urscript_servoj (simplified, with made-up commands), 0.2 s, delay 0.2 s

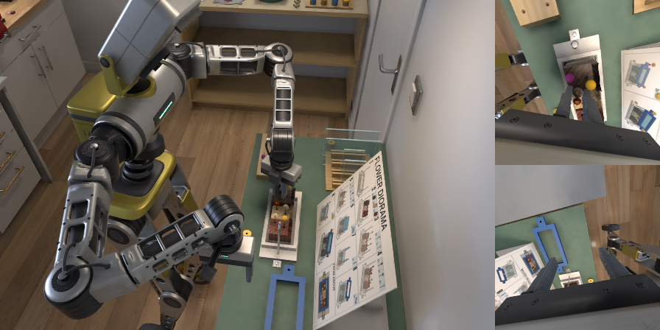R joints 79 70 -73 118 90 -98 129, 378 -299 234, 0 -1 -100, -99 -14 0, 78. L joints 86 28 -105 103 -97 75 -30, 404 80 106, 0 0 -100, 96 -28 0, 20. Torso joints 464. Base. Camera 581 -750 1065, -23 67 -71, 95 30 -2
right: servoj([1.3858, 1.2141, -1.2695, 2.0508, 1.5695, -1.7179, 2.2583])
right: rq_move(75)
left: servoj([1.4987, 0.4873, -1.8270, 1.7992, -1.7007, 1.3054, -0.5186])
left: rq_move(209)
set_torso([0.464])
set_base([0.000, 0.000, 0.0000])

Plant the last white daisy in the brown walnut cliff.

left: servoj([1.4967, 0.4861, -1.8289, 1.7976, -1.7031, 1.3031, -0.5184])
left: rq_move(192)
